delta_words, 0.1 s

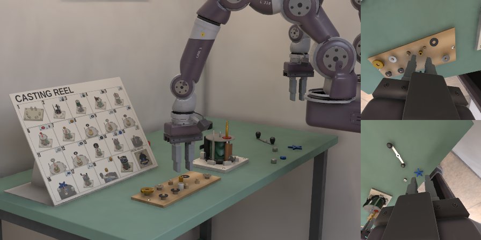R 414 326 1926, 0 100 -1, 98 0 19, 23. L 13 443 1463, 1 100 0, 90 -1 43, 26. Base. Camera 1348, 0 21 98, 100 -1 0

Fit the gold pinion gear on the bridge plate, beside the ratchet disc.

R right 0 L right 1 down 6 near 1 tipaway 0 B500500500
